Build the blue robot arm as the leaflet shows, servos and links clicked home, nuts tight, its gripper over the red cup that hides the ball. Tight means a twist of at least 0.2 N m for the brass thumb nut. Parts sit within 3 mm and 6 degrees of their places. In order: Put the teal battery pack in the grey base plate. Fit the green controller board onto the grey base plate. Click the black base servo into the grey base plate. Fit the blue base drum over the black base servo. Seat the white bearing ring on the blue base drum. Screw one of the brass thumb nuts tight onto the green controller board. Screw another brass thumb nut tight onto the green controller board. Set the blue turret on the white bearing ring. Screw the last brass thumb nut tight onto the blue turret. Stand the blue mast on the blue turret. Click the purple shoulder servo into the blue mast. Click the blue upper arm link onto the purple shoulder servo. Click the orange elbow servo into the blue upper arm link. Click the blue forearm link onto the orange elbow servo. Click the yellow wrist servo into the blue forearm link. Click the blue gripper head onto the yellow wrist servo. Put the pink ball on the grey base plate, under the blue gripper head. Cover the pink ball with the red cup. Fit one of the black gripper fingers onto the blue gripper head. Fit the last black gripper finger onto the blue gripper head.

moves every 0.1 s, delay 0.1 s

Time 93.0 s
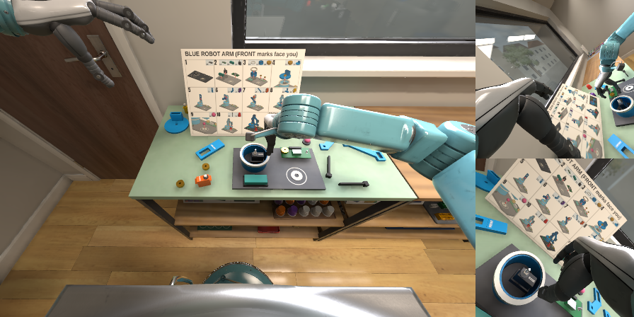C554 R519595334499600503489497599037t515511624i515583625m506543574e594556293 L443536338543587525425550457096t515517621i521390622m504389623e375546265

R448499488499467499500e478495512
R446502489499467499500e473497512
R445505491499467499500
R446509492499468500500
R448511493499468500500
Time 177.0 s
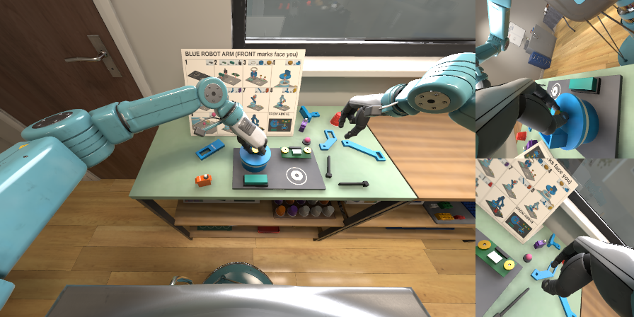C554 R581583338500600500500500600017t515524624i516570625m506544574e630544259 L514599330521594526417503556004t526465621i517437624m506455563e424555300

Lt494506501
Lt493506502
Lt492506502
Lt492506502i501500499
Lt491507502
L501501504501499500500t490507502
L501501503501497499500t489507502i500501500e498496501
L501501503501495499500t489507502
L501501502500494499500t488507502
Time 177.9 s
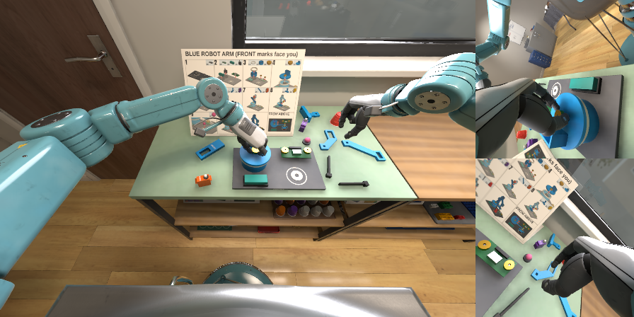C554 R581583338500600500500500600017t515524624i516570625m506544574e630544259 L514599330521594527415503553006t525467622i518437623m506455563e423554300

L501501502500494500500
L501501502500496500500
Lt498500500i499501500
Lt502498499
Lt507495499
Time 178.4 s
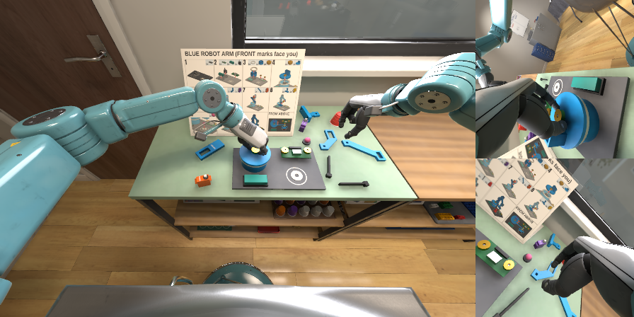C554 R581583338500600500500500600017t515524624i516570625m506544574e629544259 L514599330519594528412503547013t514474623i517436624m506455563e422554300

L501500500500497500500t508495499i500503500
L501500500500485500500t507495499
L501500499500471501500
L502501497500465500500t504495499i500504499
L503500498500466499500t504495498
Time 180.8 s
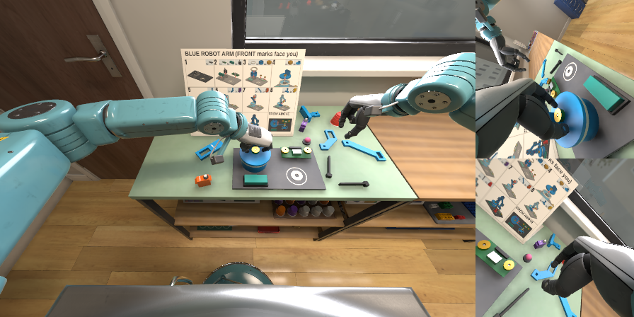C554 R581583338500600500500500600017t515524624i516570625m506544574e629544259 L514599330501594534400504494024t515480625i515426625m506456574e419550299

hold
Lt501495500i500504500
hold
Lt501495500i500504500
Lt500495500i500504500
Lt500495500i500504500
Lt500495500i500504500
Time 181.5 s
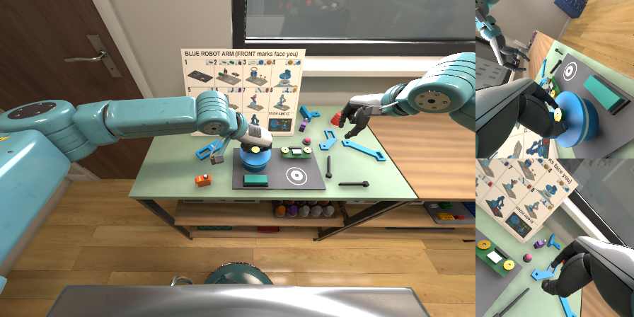C554 R581583338500600500500500600017t515524624i516570625m506544574e629544259 L514599330501594534400504494015t515474625i515432625m506456574e419551299

Lt500495500i500504500
Lt500499500i500501500
Lt501487496i502513496m500500498
Lt503474489i504525490m500500497
Lt504465484i506533485m500500497
Lm500500497
Lm500500497
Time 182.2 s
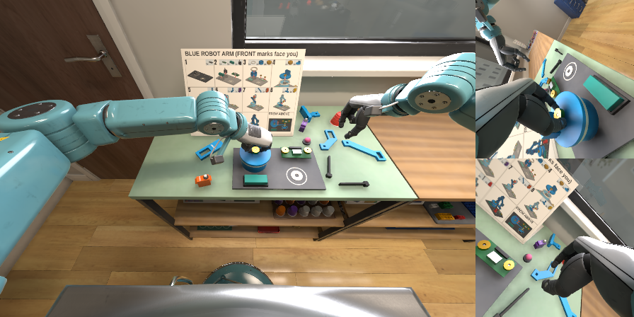C554 R581583338500600500500500600017t515524624i516570625m506544574e630544259 L514599330501594534400504494007t516468624i515436625m507456571e419551299

Lm500500497
Lt502468485m500500497
hold
Lm500500497
L500500502500504500500
L499500502500510500500t501469486m500500497
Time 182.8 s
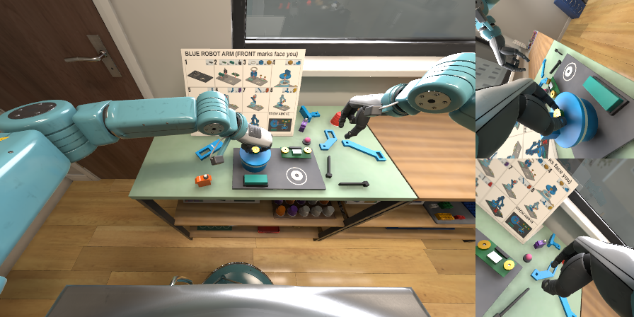C554 R581583338500600500500500600017t515524624i516570625m506544574e629544259 L514599330502594534400503496007t517468624i515436625m507456565e419550300

L499500503501515500500
L499500503501517500500
L499500503500517500500m500499499
L499500503500517500500
L500500503500517500500
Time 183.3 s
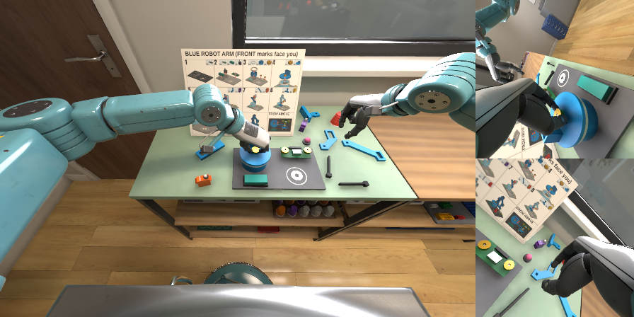C554 R581583338500600500500500600017t515524624i516570625m506544574e629544259 L514599330511594532403503524006t521467623i515436625m507455563e419550300

L500500503500517499500t495471487i506532485
L500501503501517499500
L500501503501517499500
L500501503500517500500t491472487i506533484
L501501503500518500500e513502503
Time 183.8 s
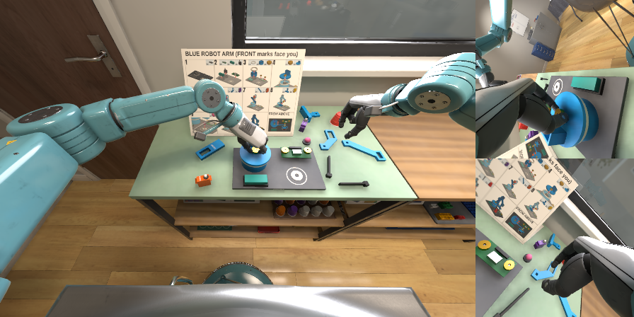C554 R581583338500600500500500600017t515524624i516570625m506544574e630544259 L514598330520594527414503551004t525464622i515435625m507455563e422553300

L501501503500514499500t488474488i506534483
L502500507501507499500t496474488i505528486
hold
hold
hold
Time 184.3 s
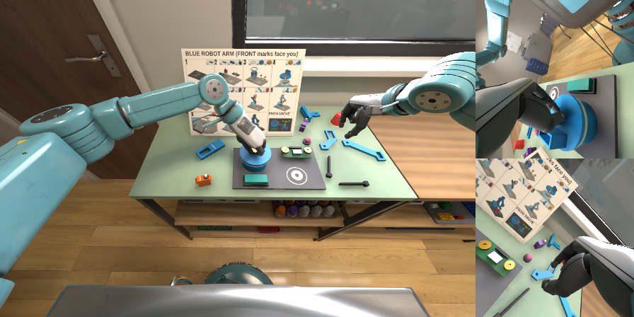C554 R581583338500600500500500600017t515524624i516570625m506544574e630544259 L514599329523595523422503563000t524461622i516441624m507455563e425553301

Lt497487495i502515495
L503500507502500499500t500501500i500501500
Li500499500
L502500506501499499500t498502500i500499499
Lt497502500i500500499
Lt496504501i500500499
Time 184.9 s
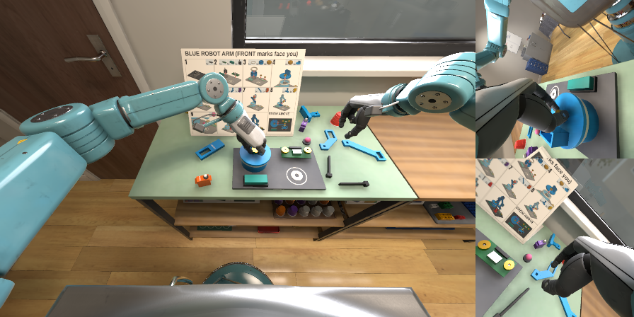C554 R581583338500600500500500600017t515524624i516570625m506544574e630544259 L514598330523594524422503563001t528462621i516436624m507455563e425553301

Lt492515502i500492500m500501504
Lt489520503i500488501m500501506
Lt487522503i500489502m500500506
Lt491509501i499497501m499500506
Li499502500m499500505
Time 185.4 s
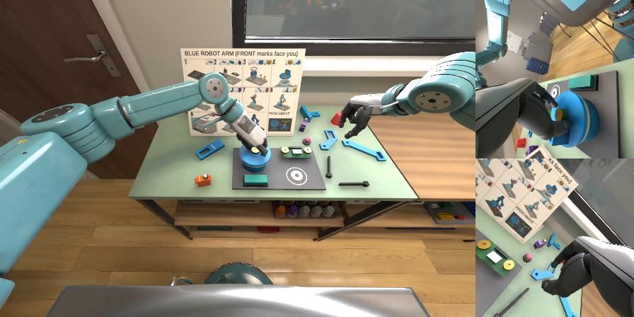C554 R581583337500600500500500600017t515524624i516570625m506544574e629544259 L514598330523594524422503562023t519479624i515424625m507456570e425553301

L499501502500499499500t493504501i500503500m500501504
L500500502500495499500t493504501m500500502
L500500501500490500500t492504500
L500501501501488500500m500500501
L499500500501488500500
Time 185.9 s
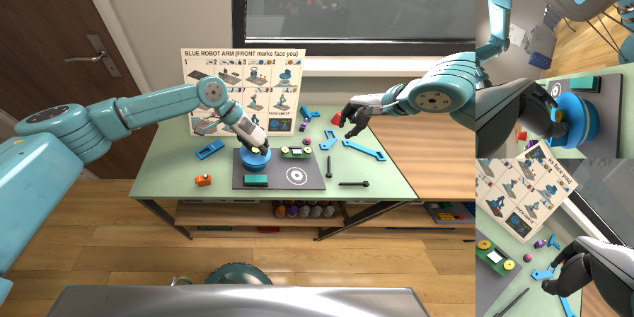C554 R581583337500600500500500600017t515524624i516570625m506544574e629544258 L514599330521594527415504553022t515478624i515427625m506457574e423553300

L499499500500492500500t495505500
hold
Lt498504500
hold
L499501501501498500500t501499501i500503500
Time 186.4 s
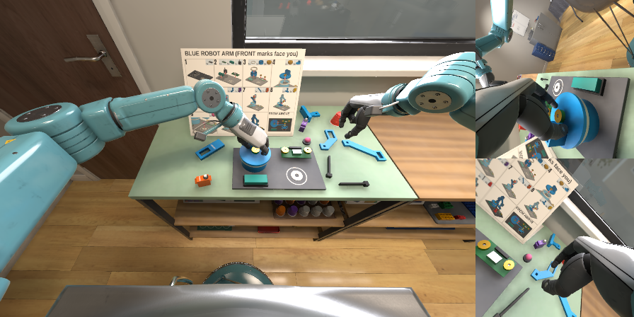C554 R581583337500600500500500600017t515524624i516570625m506544574e629544259 L514598330519594528411504546023t512480624i515427625m506457574e421552300

L500501502501486501500t502496500i500505499
L502501502500472501500t503484497i501515497m500500498
L503499500500466500500t504473492i503525492m500500497
L503499499500467499500t501502501i500496501m500500501
L502499500500479499500t501508502i499493502e502494501
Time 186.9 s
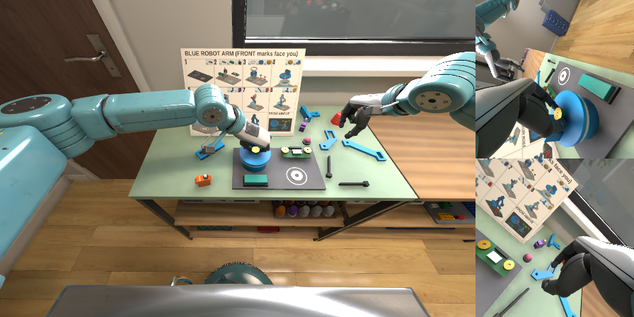C554 R581583337500600500500500600017t515524624i516570625m506544574e629544259 L514599331504594534400503504009t514470623i516435624m506457572e419548300

L501499500500492499500t502509502i499492502
Lt501505500i499497500
Lt500501500
Lt500494500i500505500
Li500505500
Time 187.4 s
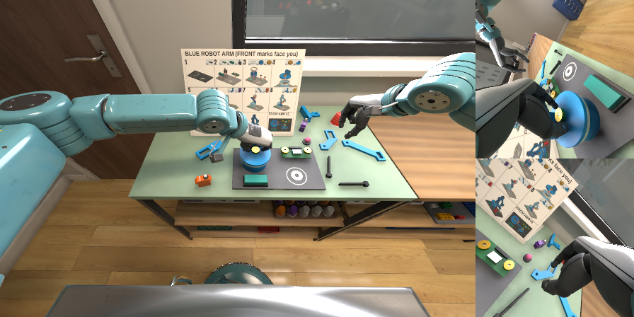C554 R581584338500600500500500600017t515524624i516570625m506544574e629544258 L514599331502594534400503497018t515477625i515430626m506457575e420547300

Lt500494500i500506500
Lt499494500i500506500
Lt500499500i501506500
Lt501493498i501507498m500500499
Lt502479493i503520493m500500497
L500500500t503467486i505530485
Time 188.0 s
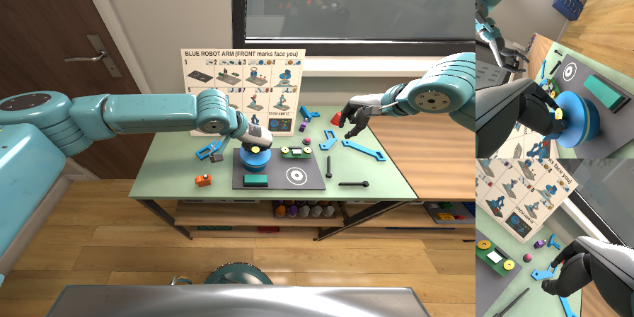C554 R581584338500600500500500600017t515524624i516570625m506544574e629544259 L514599331502594534400503497010t515472625i515436626m506457574e420547300

Lt504465484i506533483m500500497
Lt504465484i506534483m500500497
Lt504466485m500500497
Lm500500497
Lm500500497
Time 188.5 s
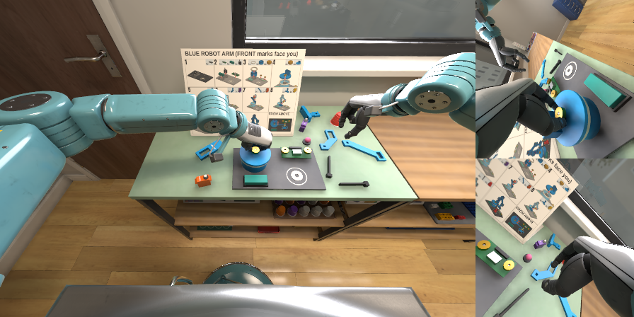C554 R581584338500600500500500600017t515524624i516570625m506544574e629544258 L514599331502594534400503496007t515469624i516437625m507457568e420547300

L501499498500501500500
L500499498500508500500m500500497
L500499498499515500500
L499499498499519500500m500500497
L500499497500519500500
L500499497500512500500
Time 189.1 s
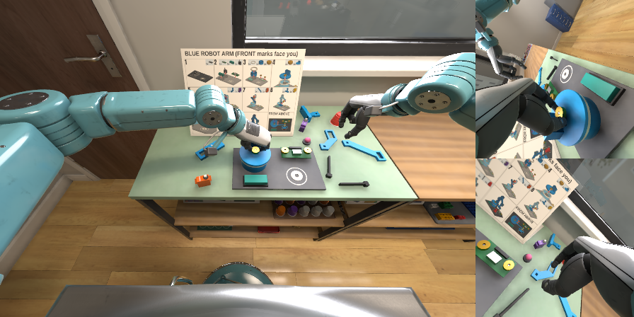C554 R581584337500600500500500600017t515524624i516570625m506544574e629544258 L514599331508594533401503517007t517469624i515437625m507456564e419547300

L500499499500505499500t502469487i506532485m500499499
Lt502468486i506533484
Lt502466485i507534483m500499499
L501500499500501500500
L501499499500506500500
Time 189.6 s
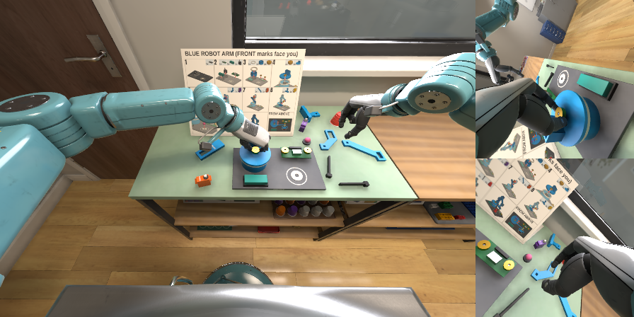C554 R581584338500600500500500600017t515524624i516570625m506544574e629544258 L514599331511594533403503524008t517469624i515437625m507455563e419547300

L500499499500510500500
L500499499500513500500
L500500499500513500500t500467485
L501500499499508499500
hold
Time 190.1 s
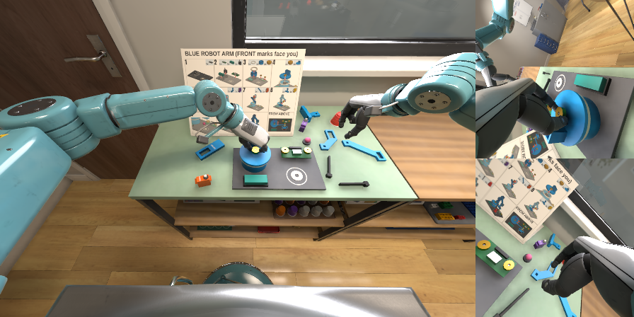C554 R581584338500600500500500600017t515524624i516570625m506544574e629544258 L514598331517594530409503541007t520468624i515437625m507455562e421550300

L501500498500501500500t497467485i507535483
hold
hold
L501500499500509500500
L500500500500515500500e509503502
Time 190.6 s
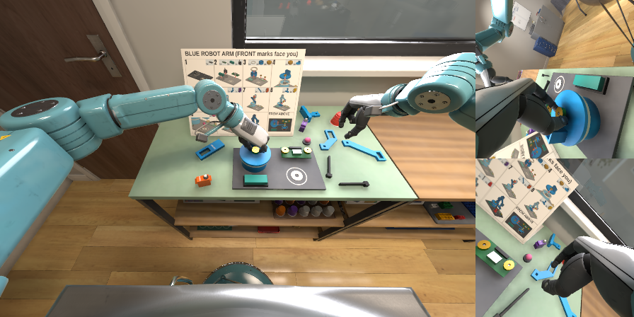C554 R581584338500600500500500600017t515524624i516570625m506544574e630544258 L514598331517594530409503542007t520468624i515437625m507455562e422550300

L501500500499512499500
L501500499t495468486i507535482
hold
L501500498500501500500t493468486
L501500499500502500500
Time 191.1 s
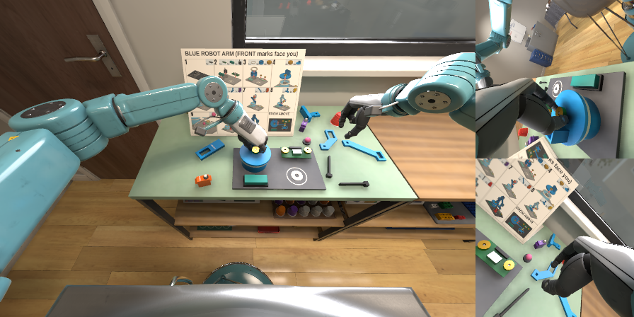C554 R581583337500600500500500600017t515524624i516570625m506544574e630544258 L514598331521594527416503553007t521468624i515437626m507455562e423551300

L501501499500509500500
L501500499500515500500
L501500499500512500500t492468485i507536481
hold
Lt491468485
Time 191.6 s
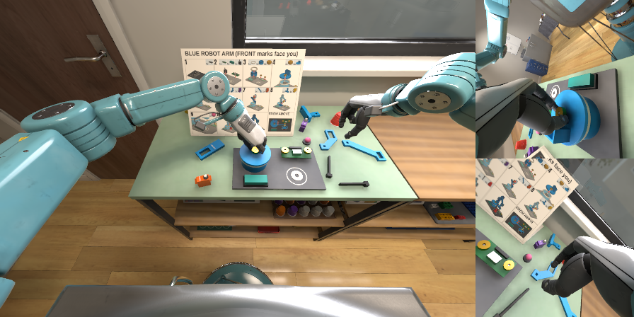C554 R581583338500600500500500600017t515524624i516570625m506544574e630544258 L514598331524594524424503565007t522468624i515437626m507455562e427552301

hold
Lt497477491i505528487
Lt497492498i502510497
Lt500501500i500499500
hold
L501501499500500499500t499501500i500498500
L500501499500492499500t499501500i500498500
L500501499500483500500t498505500i500495500m500500502
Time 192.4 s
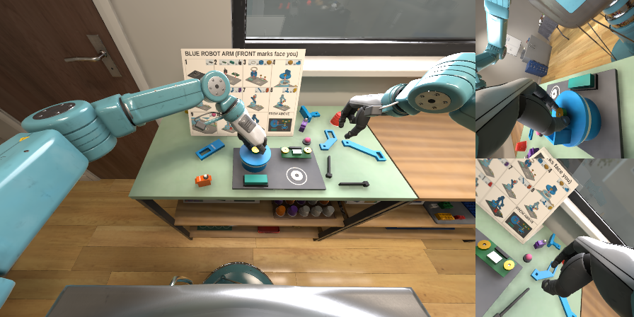C554 R581583338500600500500500600017t515524624i516570625m506544574e630544259 L515598331524594524423503564012t523471624i515434626m507455562e425552301

L500501498500477501500t495508500i500494500m500501506e484489498
L500501497500476500500t493508500m500501508
L499500498500485499500t493507500m500501507
Lt497502500m500500506
Lt500499500
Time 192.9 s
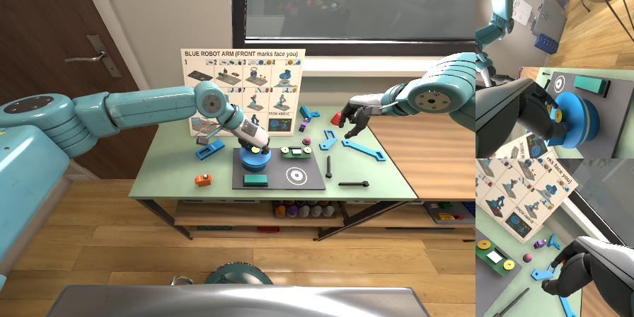C554 R581583338500600500500500600017t515524624i516570625m506544574e630544259 L514598330515594531407503536023t514481624i515428626m507457571e420548300

L500500500500500500500t501498500
hold
Lt500499500
R499500500
R493499500500499500500 L500496499
R484499500501498500500 L499491497
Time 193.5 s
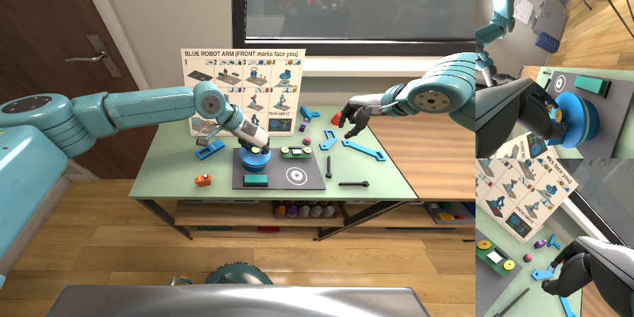C554 R580583338500600500500500600017t515524624i516570625m506544574e629544259 L514598330515594531407503536021t515479624i515428626m507456574e419548300

R469499500501496500500e492499517 L497485495
R457501500501494499500e488501524 L496483494
R454502500501493499500e484505527 L495483495
R458504500501493500500 L493485497
R462504500501493500500 L492487497
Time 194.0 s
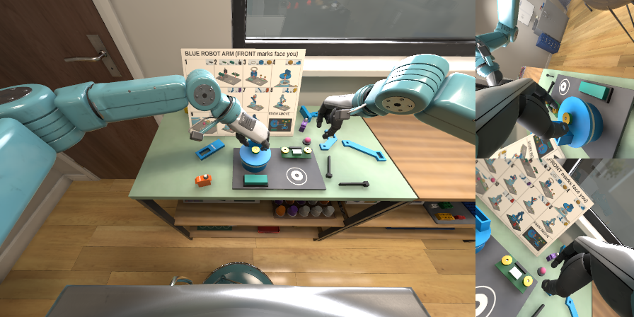C554 R560584338501600502489498599017t515524624i516570625m506544574e622546271 L512590328515594531407503536021t515478624i515428626m507456574e416543299

R466504500501494500500 L492489497
R479502500500496500500 L495494498
R492501500 L498498499
hold
hold
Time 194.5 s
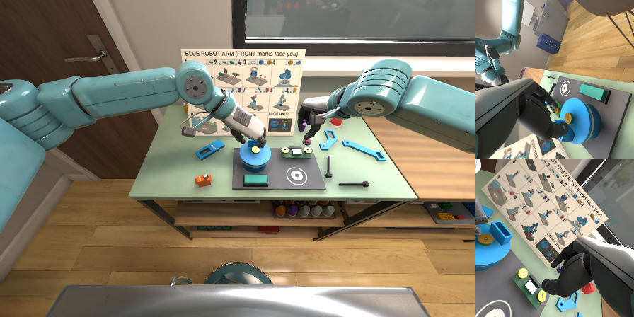C554 R550585338501600502483498599017t515524624i516570625m506544574e618548276 L509587327515594531407503536021t515478624i515428626m507456574e414542299

hold
Rt500496501i500505501m500500504
Rt500485503i502517503m499505523
Rt500473501i504527501m497528544
Rt501471498i505528498m498548544
Rt501478497i506518497m501555525
Ri505509498m503532506
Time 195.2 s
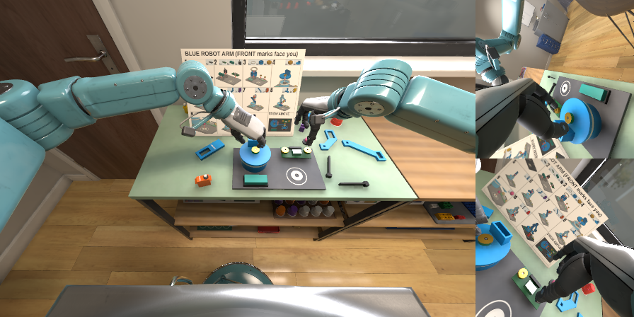C554 R550585338500600502483498599079t515495625i520601626m503579624e618548276 L509587327515594531407503536021t515478624i515428626m507456574e414542299

Rt500496499i503503499m502518499
Rm501507499
R497500500t499502501i500496501m501497500 L499499500
R484501500500497500500t499508501i500490501m500488500 L490496500e492495497
R468503500500493500500t500512501i500486501m500488500 L479492501
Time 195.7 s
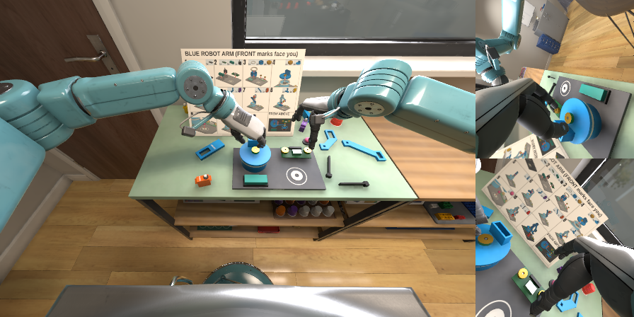C554 R549585338500600502483498598096t515489623i524603625m507602625e616548278 L509586327515594531407503536021t515478624i515428626m507456574e412541298

R456504500500490499500t500513501m500495500 L470488501
R449504501499489499500i500496500m500496500 L464486500
R444504502498487500500t500497500i500501500e463502529 L458483500
R439505502498486500500t500507500i499493500m500491499e458501528 L452481501
R437507502499486500500t500498499i500499500m500499500e454502526 L450480501
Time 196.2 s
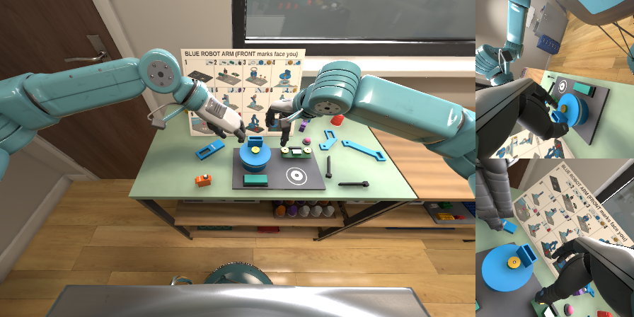C554 R524587338501600500463500593076t515500626i524591626m506591625e598550292 L491579327515594531407503536021t515478624i515428626m507456574e397539290

R437510502499486500500t500498498 L451480500
R438512503499488501500t500496499 L454482500
R438514503500489502500t500500499m500501500 L456483501e477493478
R439517503501491502500t501513501i500493500m500493500 L458484501e481492480
R441520504502493502500t500501500i500500499m500501500 L460484501
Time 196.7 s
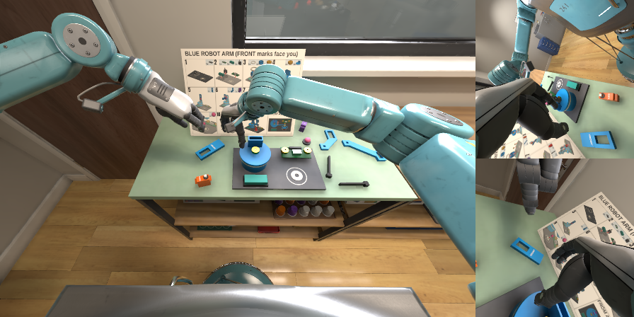C554 R490593339500600499443501582073t515502625i524590626m506590625e572554301 L466569327516594531407503536021t515478624i515428626m507456574e383536277

R444521503502494502500t500499500i500502500m500502500 L458483501
R451522503503495501500i500504500e457508497 L455482501
R468523502502497501500e471507496 L458483500
R485522501501498501500 L464485500
R497518501 L475490501
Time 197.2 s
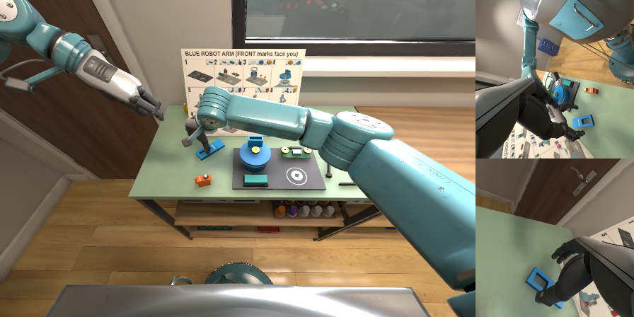C554 R467605341499600501436499577071t515504625i524590625m506590625e553558300 L444560327516594531407504536021t515478624i515428626m507456574e376534268

R500513501501500501500 L485494501
R501507501 L492498500
hold
L500500500
R500500500
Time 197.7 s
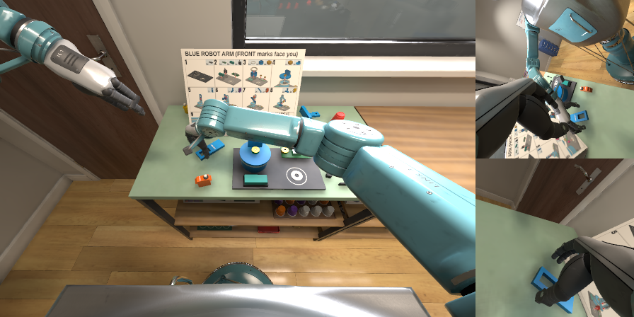C554 R466609341498600502436498577071t515504625i524590625m506590625e553560299 L437558327515594531407503536021t515478624i515428626m507456574e375534266

R500501500t500501500i500498500m500497500
R500504500t500503500i500495500m500495500
R501509500500499500500m500495500
R501512500t500503500i500495500m500495500
R501512500t500503500i500495500m500495500
R500510499t500503500i500495500m500495500
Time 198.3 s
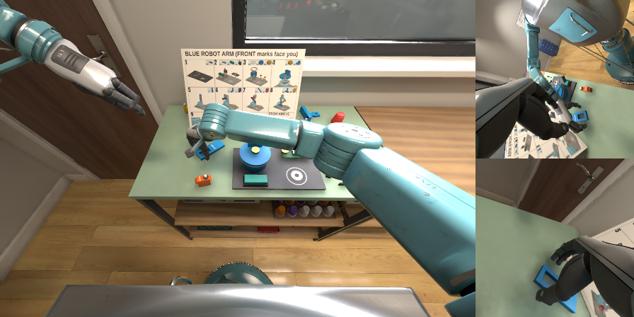C554 R467613341499600502435498576062t515507625i524584625m506584625e553563299 L437558327515594531407503536021t515478624i515428626m507456574e375534266

R500507499t500503500i500495500m500495500
R500504500t500503500i500495500m500495500
Rt500503500i500495500m500495500
Rt500504500i500495500m500495500
Ri500495500m500495500
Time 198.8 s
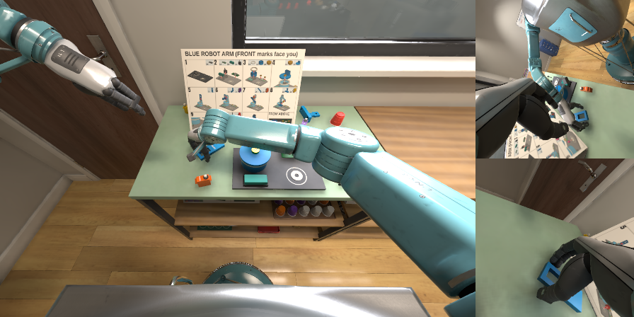C554 R466616340498600502435498576051t515509625i524576625m506576625e553564298 L437558327515594531407503536021t515478624i515428626m507456574e375534267

Rt500504500i500495500m500495500
Rt500505500i500495500m500495500
Rt500505500i500495500m500495500
Rt500506500i500495500m500495500
Rt500506500i500495500m500495500
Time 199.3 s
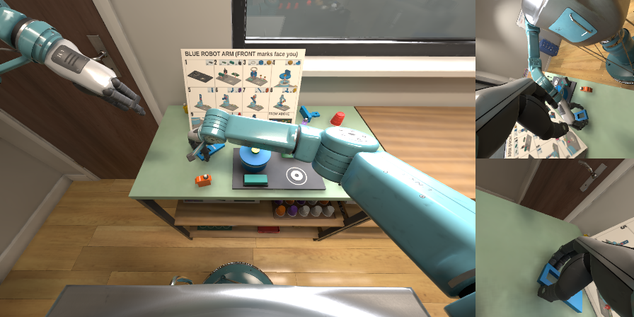C554 R466616340499600501435498576040t515513625i524568626m506568625e552564298 L437558327515594531407503536021t515478624i515428626m507456574e375534267

Rt500506500i500495500m500498500
R501500501t500502500i500497500m500500499
R501496501t501513498i499495498m500495498
R500490501t501524495i498490497m500489496
R500483500t502532492i498486495m499485494
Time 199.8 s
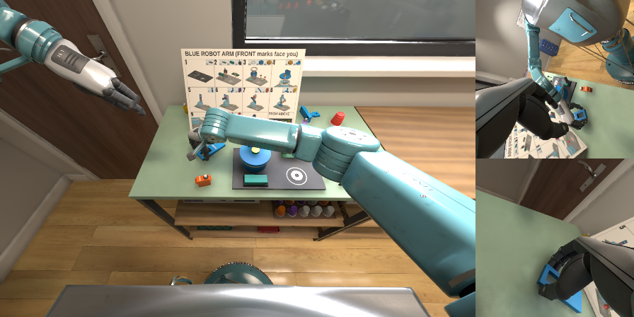C554 R467614341499600502435498576035t515516625i524565625m507566625e553563299 L437558327515594531407503536021t515478624i515428626m507456574e375534266

R500480500500501501500
R502480502501503504500t502531492i498484495m499484494
R503481503502506508500
R507483506504511514500e522506499
R510483508506516520500
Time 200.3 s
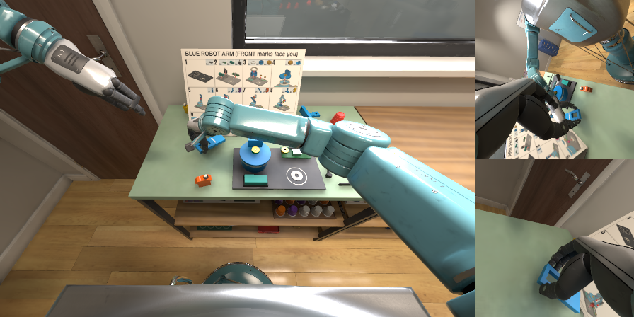C554 R468604342487599506444488582034t515516625i524565625m506565625e559562299 L437558327515594531407503536021t515478624i515428626m507456574e375534266

R513480509507519523500
R514477508506520524500
R516474508506521524500
R518473507506522523500
R521472506505523523500
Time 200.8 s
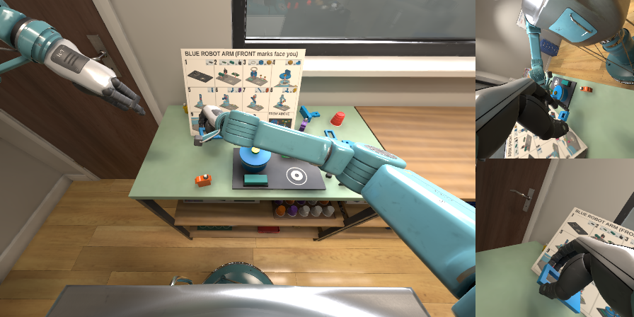C554 R474590347453584528488463592034t515516625i524565625m506565625e570575293 L437558327515594531407503536021t515478624i515428626m507456574e375534266

R524472505505523522500e505521486
R526473504505524521500e502519486
R528474502505525521500e497519486
R530477499504525521500e494519486
R530480497503525520500e490518487
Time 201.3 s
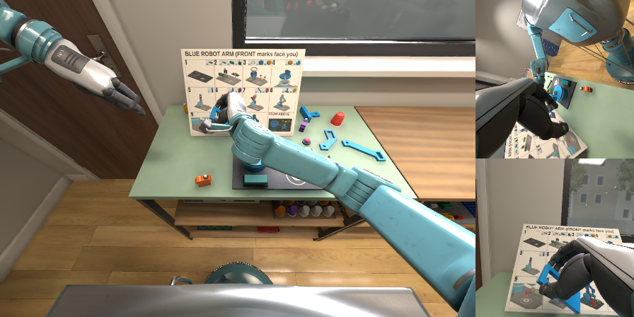C554 R488575350443559557542461582034t515516625i524565625m506565625e571585286 L437558327515594531407503536021t515478624i515428626m507456574e375534267

R529484496503525520500e486517488
R528487494502526520500e483516488
R527491492502526520500e480514488
R525493491502526520500e478511489
R524495490502526520500e476509491
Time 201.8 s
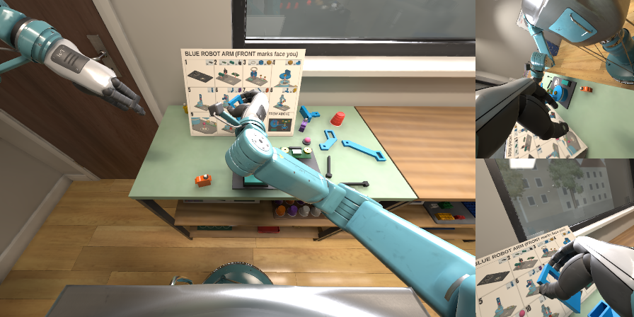C554 R504567348458536583585483551034t515516625i524565625m506565625e563593279 L437558327515594531407503536021t515478624i515428626m507456574e375534267

R522496490502526520500
R521496490502526519500e472502496
R519494490502526518500e473496501
R517495491501524515500e469499495
R514498493501521512500e466504487
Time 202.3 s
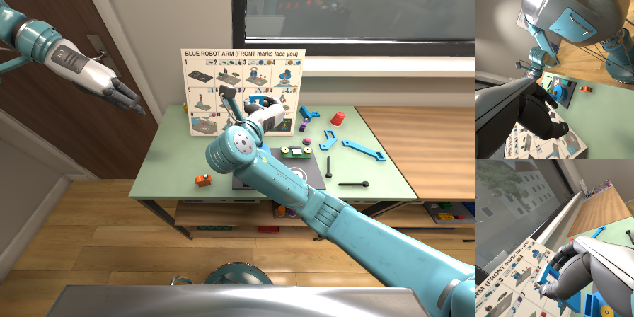C554 R517564343490523597599514507034t515516625i524565625m506565625e549594276 L437558327515594531407503536021t515478624i515428626m507456574e375534266

R508506496500513507500
R503513498500506503500
R501515500e505504496
R499513500e507503498
R499507500
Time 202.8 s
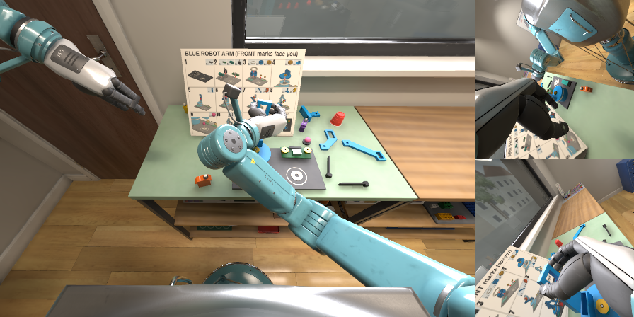C554 R519569342500522598598521495034t515516625i524565625m506565625e545597272 L437558327515594531407503536021t515478624i515428626m507456574e375534266

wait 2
R500500500
hold
R500500499497499499500
R500501499495499499500e494501497
R499502499
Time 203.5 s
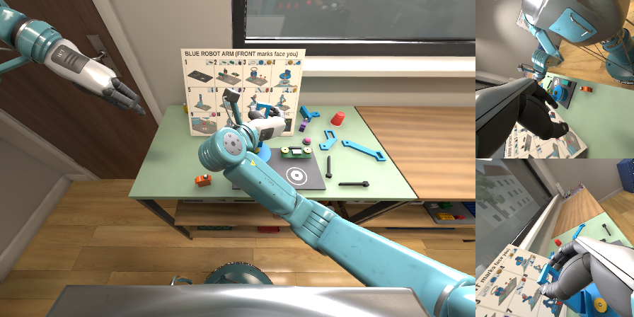C554 R519570341500525597598520495034t515516625i524565625m506565625e545597272 L437558327515594531407503536021t515478624i515428626m507456574e375534266

R499503499
R500502501
R501501502
R502501502
R502501500
